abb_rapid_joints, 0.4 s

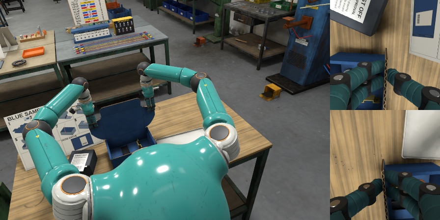R joints 98 43 -77 65 99 -92 -137, 566 -154 1016, -3 0 -100, -100 1 3, 0, tips 0 -9 145, 12 7 147, -12 8 146. L joints 95 42 -70 65 94 -96 -138, 566 153 1016, -3 0 -100, 100 -1 -3, 0, tips 0 9 146, 12 -7 147, -12 -7 146. Torso joints 485. Base. Camera -409 107 1739, 76 -27 -59, -38 -92 -7
T_ROB_R: MoveAbsJ [97.6,43.2,-76.8,64.9,99.0,-92.2,-137.4], vmax, fine, tool0;
T_ROB_R: g_MoveTo 0.0;
T_ROB_R: Set_thumb [0.0,-8.9,145.2];
T_ROB_R: Set_index [11.5,6.6,146.9];
T_ROB_R: Set_middle [-11.5,7.8,146.5];
T_ROB_L: MoveAbsJ [94.6,42.1,-70.3,64.7,93.9,-95.8,-137.8], vmax, fine, tool0;
T_ROB_L: g_MoveTo 0.0;
T_ROB_L: Set_thumb [0.0,8.6,145.5];
T_ROB_L: Set_index [11.5,-7.0,146.8];
T_ROB_L: Set_middle [-11.5,-6.9,146.3];
Set_torso [485.4];
Set_base [0.0,0.0,0.0];

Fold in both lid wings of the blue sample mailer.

T_ROB_R: MoveAbsJ [98.4,45.8,-78.4,71.1,100.1,-90.4,-115.1], vmax, fine, tool0;
T_ROB_R: g_MoveTo 0.4;
T_ROB_R: Set_thumb [0.0,5.8,137.5];
T_ROB_R: Set_index [11.5,-5.6,140.6];
T_ROB_R: Set_middle [-11.5,-4.0,141.6];
T_ROB_L: MoveAbsJ [95.1,44.8,-71.7,71.1,95.4,-94.5,-115.1], vmax, fine, tool0;
T_ROB_L: Set_thumb [0.0,-8.1,136.9];
T_ROB_L: Set_index [11.5,4.6,141.0];
T_ROB_L: Set_middle [-11.5,4.2,141.2];
